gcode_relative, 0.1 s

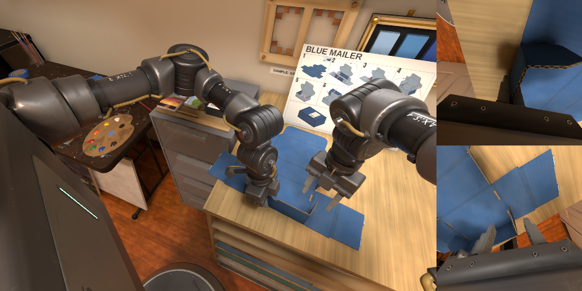R 560 -94 70, -17 -3 -98, 4 -100 3, 59. L 476 3 -3, 9 -22 -97, 94 34 1, 3. Base. Camera 205 -134 584, 39 52 -76, 77 -63 -3

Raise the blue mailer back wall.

T1 G91 G1 X9.5 Y2.8 Z-1.3 A-0.4 B-0.9 C-7.1 S64.2
T2 G91 G1 X0.0 Y0.0 Z0.0 A0.0 B0.0 C0.0 S4.8
